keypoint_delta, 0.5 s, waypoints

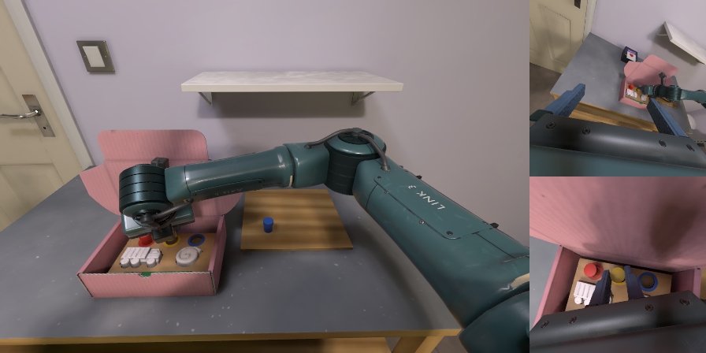R -209 348 364, -23 82 52, 92 0 40, 24. L -456 78 76, 10 53 84, 97 -24 3, 110. Base. Head -21 31. Camera 416, 0 51 86, 100 0 0

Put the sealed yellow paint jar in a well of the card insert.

R500508500505500502496499499 L500500500 B500500500 E500500
